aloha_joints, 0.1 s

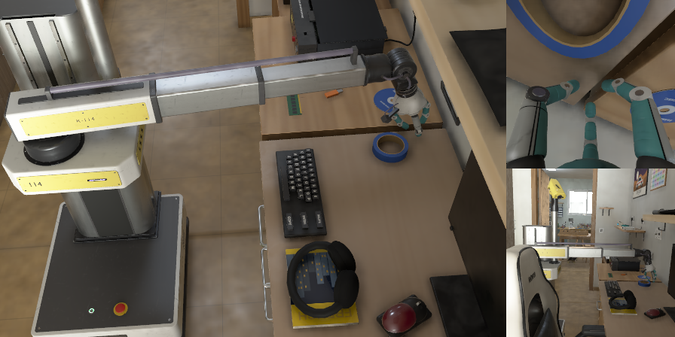R joints -96 250 248 -1 -71 -87, -45 1013 23, -1 32 -95, -100 -5 0, 40, tips 0 -28 146, 24 14 147, -24 14 147. Torso joints 526. Camera 1129 535 1204, -66 -1 -75, 5 100 -5
[-1.669, 0.250, 0.248, -0.019, -1.245, -1.519, 0.28, 0.000, -0.028, 0.146, 0.024, 0.014, 0.147, -0.024, 0.014, 0.147, 0.526]

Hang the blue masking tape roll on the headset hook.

[-1.669, 0.250, 0.248, -0.019, -1.245, -1.519, 0.28, 0.000, -0.028, 0.146, 0.024, 0.014, 0.147, -0.024, 0.014, 0.147, 0.537]
